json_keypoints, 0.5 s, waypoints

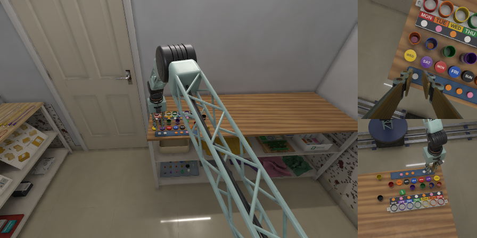R 991 295 67, 2 0 -100, 19 -98 0, 29. Camera 65 205 870, 78 -5 -62, -6 -100 0
{"arm": {"points": [988.2, 295.2, 186.6, 986.3, 319.5, 66.6, 995.9, 271.2, 66.8]}}

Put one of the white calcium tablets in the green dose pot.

{"arm": {"points": [973.7, 296.3, 169.0, 969.2, 320.2, 48.9, 978.8, 271.9, 49.1]}}
